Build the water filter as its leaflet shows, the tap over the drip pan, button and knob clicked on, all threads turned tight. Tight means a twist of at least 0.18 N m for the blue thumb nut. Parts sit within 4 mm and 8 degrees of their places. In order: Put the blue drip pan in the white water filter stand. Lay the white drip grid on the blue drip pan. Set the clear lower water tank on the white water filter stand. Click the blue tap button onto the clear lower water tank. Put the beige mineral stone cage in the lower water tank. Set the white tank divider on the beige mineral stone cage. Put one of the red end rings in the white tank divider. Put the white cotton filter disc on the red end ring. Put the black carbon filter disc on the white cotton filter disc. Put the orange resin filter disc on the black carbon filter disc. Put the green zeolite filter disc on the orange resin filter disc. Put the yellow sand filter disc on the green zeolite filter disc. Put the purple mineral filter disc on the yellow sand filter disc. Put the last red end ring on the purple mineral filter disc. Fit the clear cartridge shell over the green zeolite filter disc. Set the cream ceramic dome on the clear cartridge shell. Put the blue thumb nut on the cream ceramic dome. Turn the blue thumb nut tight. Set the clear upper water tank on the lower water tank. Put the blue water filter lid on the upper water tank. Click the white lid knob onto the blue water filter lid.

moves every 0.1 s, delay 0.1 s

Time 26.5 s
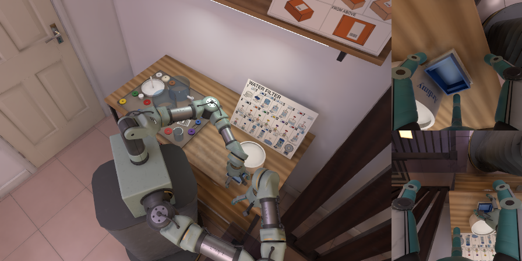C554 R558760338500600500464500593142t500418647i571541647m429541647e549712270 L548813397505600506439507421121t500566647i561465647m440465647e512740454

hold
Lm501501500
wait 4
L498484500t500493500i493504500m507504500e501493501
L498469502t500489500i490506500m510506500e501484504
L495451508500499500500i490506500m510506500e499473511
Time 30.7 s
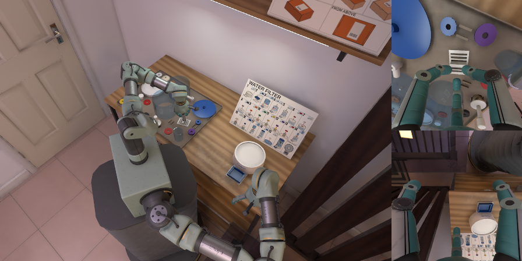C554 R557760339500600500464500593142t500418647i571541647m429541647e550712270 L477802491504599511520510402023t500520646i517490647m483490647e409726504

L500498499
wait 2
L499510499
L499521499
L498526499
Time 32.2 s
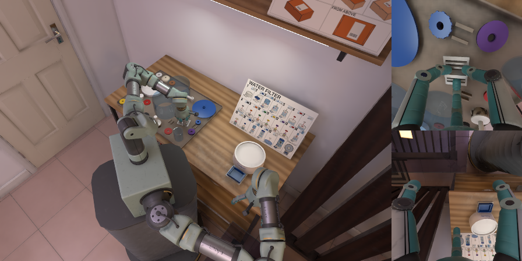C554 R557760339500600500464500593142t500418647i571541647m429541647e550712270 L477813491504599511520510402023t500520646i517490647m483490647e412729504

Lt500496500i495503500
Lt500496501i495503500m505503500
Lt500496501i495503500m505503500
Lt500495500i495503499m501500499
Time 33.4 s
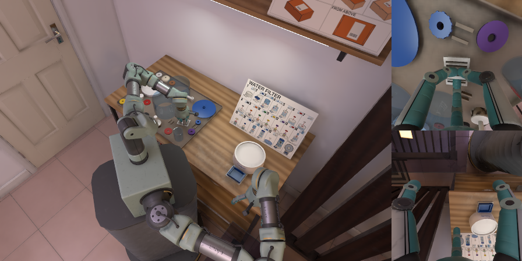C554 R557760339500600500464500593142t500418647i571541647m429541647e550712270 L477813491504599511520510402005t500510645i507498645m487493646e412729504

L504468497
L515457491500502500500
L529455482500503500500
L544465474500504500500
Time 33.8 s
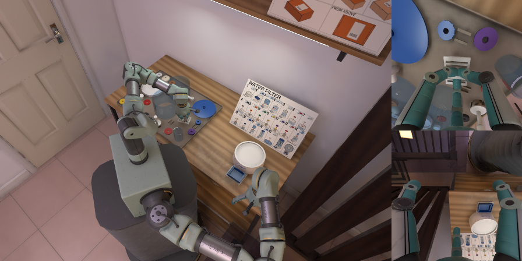C554 R557760339500600500464500593142t500418647i571541647m429541647e550712270 L480804490504599511519510402005t500510645i507499645m487493647e412727504

L554477468500505500500e567499506
L558487463500505500500
L557491458500506500500
L552492452500506500500
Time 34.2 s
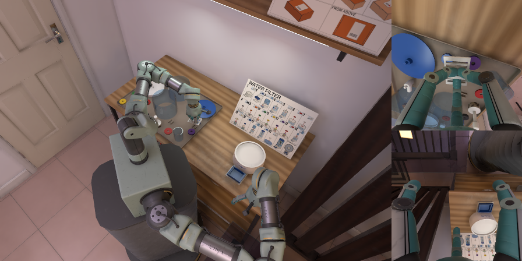C554 R558760339500600500464500593142t500418647i571541647m429541647e550712270 L497796480505599511513510401005t500510645i507499645m487493647e430727506

L548492448500506500500
L543491443500506499500
L539492440500506499500
L536492438500505499500
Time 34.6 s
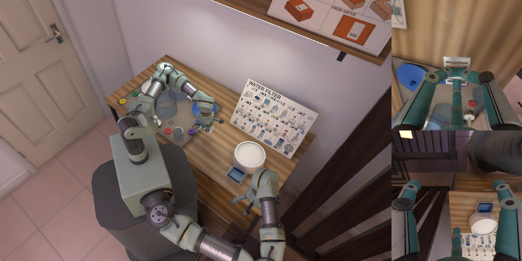C554 R557760339500600500464500593142t500418647i571541647m429541647e549712270 L514794463505599511507510401005t500510645i507499645m487493647e455727503

L535492438500505500500
L535492438499505500500
L534493438499506500500
L534493438499506500500
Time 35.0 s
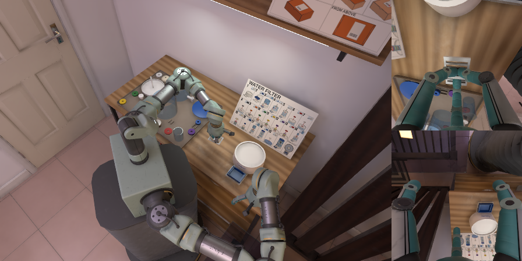C554 R557760339500600500464500593142t500418647i571541647m429541647e549712270 L526792442506599510501510401005t500510645i507499645m487493647e478727494

L534493438500506499500
L534494438500505499500
L534496438500505499500
L534500438500506500500i491501496m511505495
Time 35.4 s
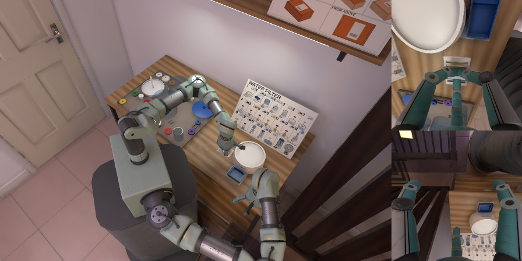C554 R558760338500600500464500593142t500418647i571541647m429541647e549712270 L538790422507599510494510401005t500510645i507499645m487493647e497726479

L533504441500506500500e539507443
L527514450500505500500
L520523463499503499500
L511530478499502499500
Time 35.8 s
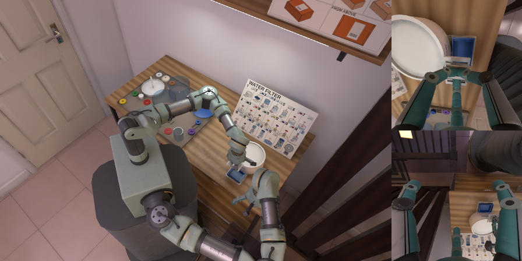C554 R558760338500600500464500593142t500418647i571541647m429541647e549712270 L549793403507599510488511401005t500510645i507498646m487493647e510728460

L505531490
L501522497
hold
hold
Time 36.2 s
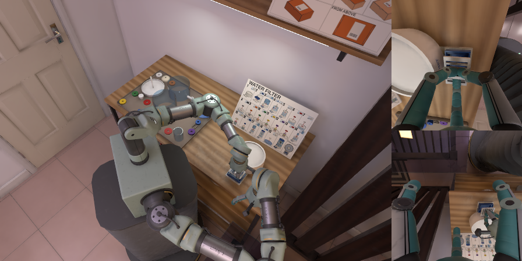C554 R557760339500600500464500593142t500418647i571541647m429541647e550712270 L552802399507599509487510401005t500510645i507498646m487493647e513735454

hold
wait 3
L498499502
hold
hold
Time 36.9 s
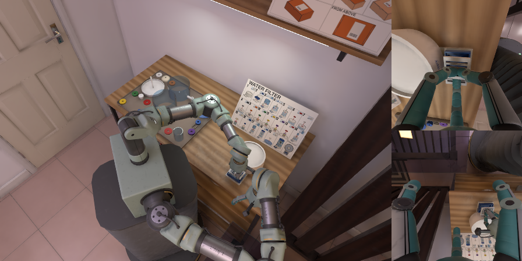C554 R558760338500600500464500593142t500418647i571541647m429541647e549712270 L552802399508599509487510401005t500510645i507498646m487493647e513735454

hold
hold
L499501500503499498500
L499503499505498496500
L499504499506498495500
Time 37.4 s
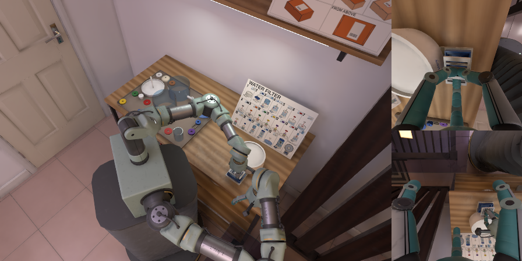C554 R558760338500600500464500593142t500418647i571541647m429541647e549712270 L551803399508599510487510401005t500510645i507498646m487493647e513735455

L499505499505498495500
L499507500504499496500
L499509500m512506494
L497507500
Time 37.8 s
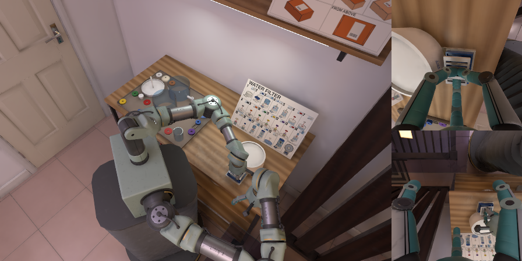C554 R558760338500600500464500593142t500418647i571541647m429541647e549712270 L552805399513598516490517402005t500510645i507498646m487493647e514735452

L496504500500500500500
L496501500499500501500
L498500500499500502500
L500502501498500505500
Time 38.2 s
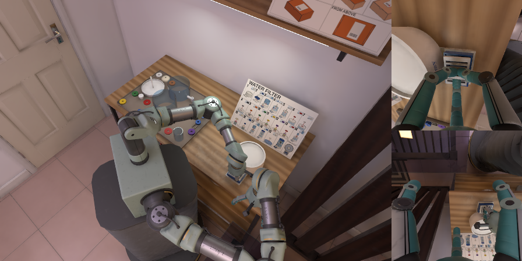C554 R558760338500600500464500593142t500418647i571541647m429541647e549712270 L551807399513598517490518402005t500510645i507498646m487493647e514736452

L502503501498500508500
L502504501498500508500
L502503501498500507500
L500502501
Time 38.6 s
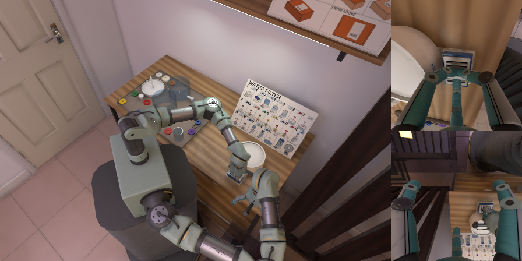C554 R558760338500600500464500593142t500418647i571541647m429541647e549712270 L552808399506599515489515402005t500510645i507498646m487493647e514737451

hold
hold
hold
Lt500497499i493501497m509505496
Lt500499500i498500499m503502499
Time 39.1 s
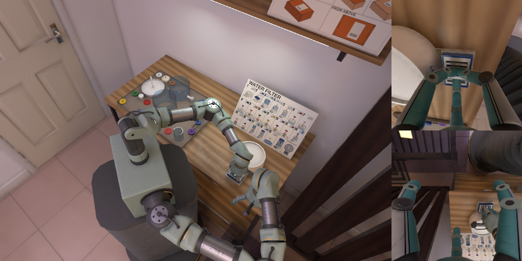C554 R557760338500600500464500593142t500418647i571541647m429541647e549712270 L552809399503599514488514402005t500510645i507498646m487493647e514738450

Lt500501500i501500500m499500500
Lt500502500i502499500m498499500
Lt500503500i503498500m497498500
Lt500504500i504497500m497498500
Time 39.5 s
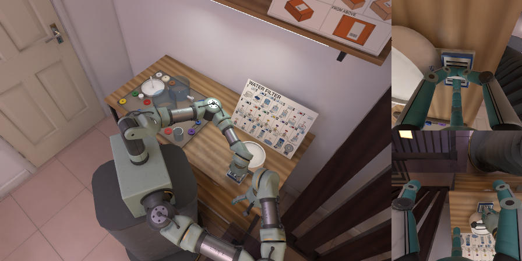C554 R558760338500600500464500593142t500418647i571541647m429541647e549712270 L552809399503599514488514402008t500511646i508498646m485492647e514738450

Lt500506500i507494500m496498499
Lm499499499
Lt500504501i505496501
Lm501501500
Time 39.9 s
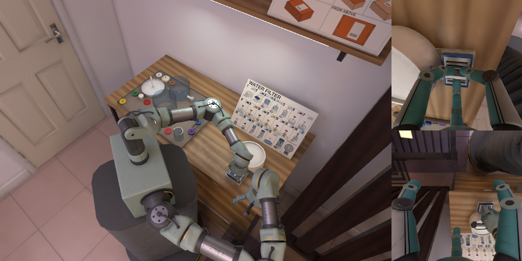C554 R558760338500600500464500593142t500418647i571541647m429541647e549712270 L552809399503599514488514402019t500517646i514493646m482490647e514738450

L499496500i502498501
L499483501i501499500
L497467503t500501500e501482504
L492452513500497500500e496474516
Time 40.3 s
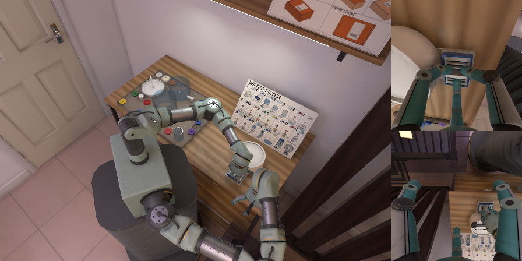C554 R558760338500600500464500593142t500418647i571541647m429541647e549712270 L552808399503599514488514402022t500518647i516491647m483491647e514737450

L485448526499495500500e490470528
L476458543499491500500e479477544
L469473556498488500500e470486553
L465484563498486501500
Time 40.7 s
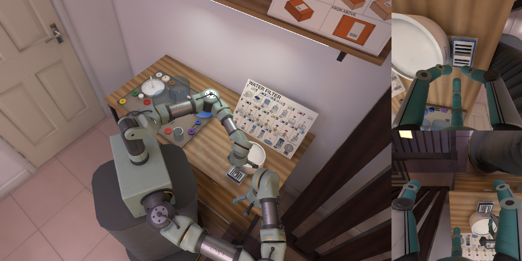C554 R558760338500600500464500593142t500418647i571541647m429541647e549712270 L548793406503599513493513401022t500519646i517491646m483491647e511728459

L464490566498486501500
L464492565499486501500
L464492565499486500500
L463492565499486500500
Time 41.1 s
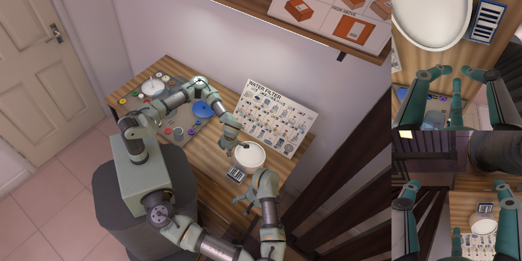C554 R557760339500600500464500593142t500418647i571541647m429541647e549712270 L537789427500599511509511401022t500519646i517491646m483491647e497726478

L463492566498486500500
L464492566498486500500
L464493566499486500500e435499536
L464492565499486500500
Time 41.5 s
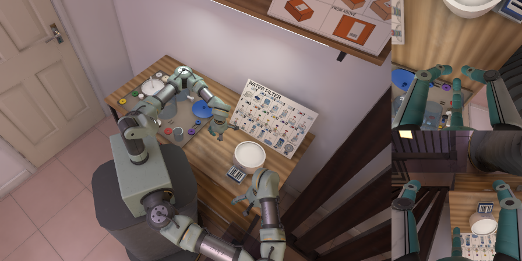C554 R557760338500600500464500593142t500418647i571541647m429541647e549712270 L525786448499600509525509404022t500519646i517491646m483491647e477724494

L464492565499486500500
L464492564499486500500
L464492565499486500500
L464492565499486500500
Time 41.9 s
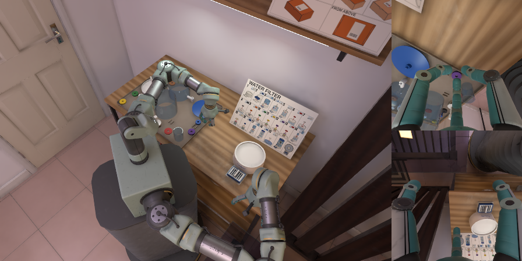C554 R557760339500600500464500593142t500418647i571541647m429541647e549712270 L513784470498600507540507409022t500519646i517491646m483491647e454723503

L464492565499486500500
L464492564499486499500
L464492564499486499500
L464492565499486499500
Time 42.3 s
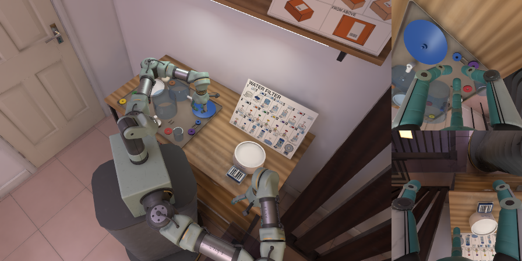C554 R557760339500600500464500593142t500418647i571541647m429541647e549712270 L501782492497600505554505416022t500519646i517491646m483491647e434722506

L464492565499486499500
L464492564499486499500
L464492564499486499500
L464492564499486499500
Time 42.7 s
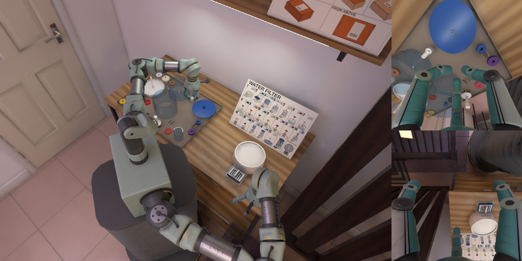C554 R557760339500600500464500593142t500418647i571541647m429541647e549712270 L489780513498600502567503426022t500519646i517491646m483491647e420722506

L464491564500486500500
L464491564500486499500
L465492563500486499500
L467498559500487499500
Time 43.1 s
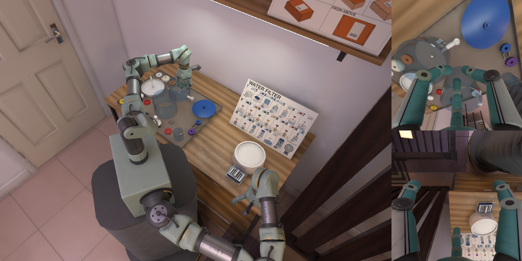C554 R557760339500600500464500593142t500418647i571541647m429541647e549712270 L477777535499600501578501438022t500519646i517491646m483491647e414722505

L471505552500488499500
L479516536500492500500
L488522520501495500500
L495519506
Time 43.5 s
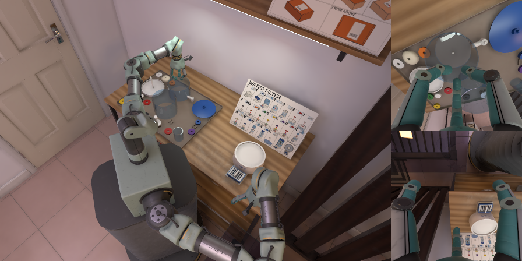C554 R557760339500600500464500593142t500418647i571541647m429541647e549712270 L467779553500600499586499449022t500519646i517491646m483491647e415722505

hold
L499502499
hold
hold
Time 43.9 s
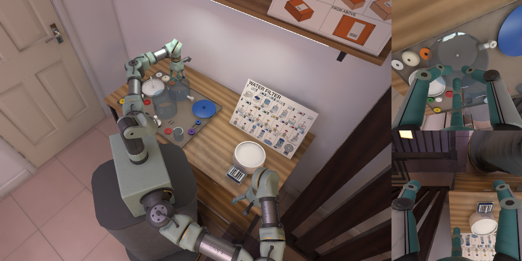C554 R557760339500600500464500593142t500418647i571541647m429541647e549712270 L466784555500600500587500451022t500519646i517491646m483491647e416723505

hold
hold
L500498498
L501498496
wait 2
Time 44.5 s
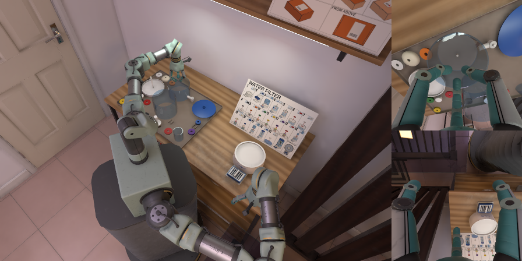C554 R557760339500600500464500593142t500418647i571541647m429541647e549712270 L466784555500600500587500451022t500519646i517491646m483491647e416723505

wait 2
Lt500508503i507496503m494496503
Lt500535505i530483505m471483505
Lt500562499i558466497m442466497
Lt500572484i568460482m434462484
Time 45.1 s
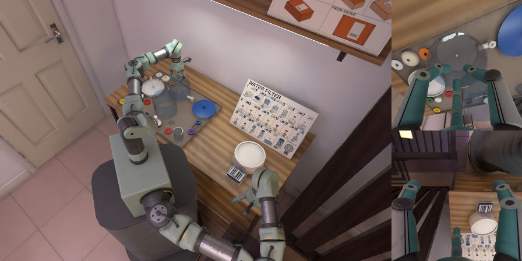C554 R557760339500600500464500593142t500418647i571541647m429541647e549712270 L466784555500600500587500451040t500529650i524486649m476486650e416723505

Lt500555478i554469476m446468476
Lt500533480
Lt500513490
Lt500508493
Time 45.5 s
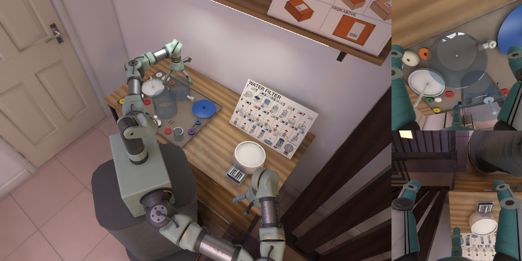C554 R557760339500600500464500593142t500418647i571541647m429541647e549712270 L466784555500600500587500451142t500600635i591447632m409447633e416723505

Lt500507494
Lt500502497
Lt500499500i498501501m501501501
L499506498t500490508i490505507m510506507
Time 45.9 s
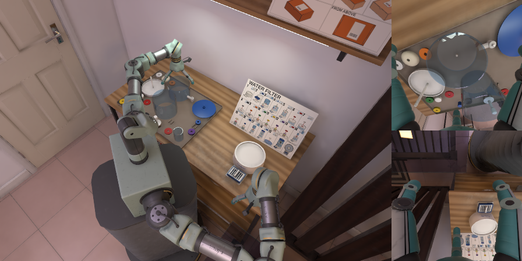C554 R557760339500600500464500593142t500418647i571541647m429541647e549712270 L466784555500600500587500451142t500609627i594446630m405445629e416723505

L499517499t500488510i488506509m511507509
L499524499t500488509i489506508m511507508
L499524499t500498501i499501501m501501501
L500519499t500499500i498501501m503502502
